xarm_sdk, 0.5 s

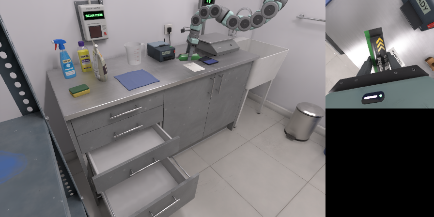R 510 302 989, 7 14 -99, 90 -44 1, 50. Base. Camera -451 1181 1457, 67 -46 -58, -56 -83 2
arm.set_servo_cartesian([510.2, 301.6, 988.7, 179.5, -8.9, 64.2])
arm.set_gripper_position(384)
base.move(0.0, 0.0, 0.0)

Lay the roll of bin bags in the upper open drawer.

arm.set_servo_cartesian([512.4, 300.0, 989.5, 179.6, -8.8, 69.6])
arm.set_gripper_position(294)
